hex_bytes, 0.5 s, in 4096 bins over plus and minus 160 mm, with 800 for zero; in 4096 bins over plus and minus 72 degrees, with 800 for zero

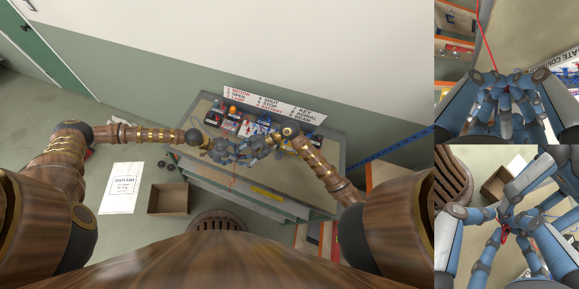R 121 755 361, -66 75 -7, -5 5 100, 59, tips 0 -39 179, 15 0 180, 0 40 180, -17 0 181. L 96 772 363, 71 71 0, -50 50 70, 9, tips 0 13 175, 9 1 173, 4 -15 176, -15 4 176. Base. Head 0 60. Camera 919, 0 87 50, 100 0 0

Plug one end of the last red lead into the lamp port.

800800800800800800B3A8008008007737EB7C28008008008537FB7E1800800800800800800FF3800800800800800800800800800800800800800800800800800
